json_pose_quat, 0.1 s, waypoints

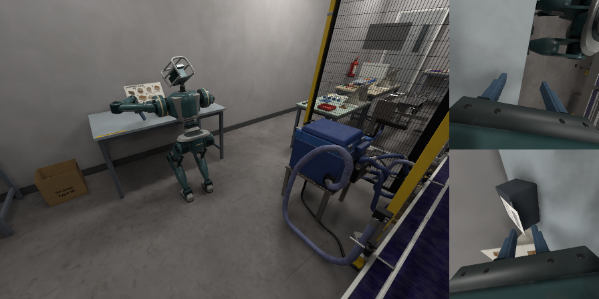R 742 -268 844, 83 36 -42, -44 -1 -90, 30. L 315 307 826, -44 -25 -86, -89 2 45, 70. Base. Camera -1541 616 1503, 71 -48 -51, -56 -83 0
{"right": {"position": [0.742, -0.268, 0.844], "rotation": [0.475, -0.663, 0.518, -0.259], "gripper": 0.030}, "left": {"position": [0.315, 0.307, 0.826], "rotation": [0.251, 0.695, -0.669, -0.075], "gripper": 0.070}, "base": [0.000, 0.000, 0.000]}

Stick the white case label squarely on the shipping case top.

{"right": {"position": [0.764, -0.267, 0.842], "rotation": [0.475, -0.662, 0.519, -0.259]}, "left": {"position": [0.315, 0.307, 0.825], "rotation": [0.248, 0.694, -0.672, -0.074], "gripper": 0.069}, "base": [0.000, 0.000, 0.001]}
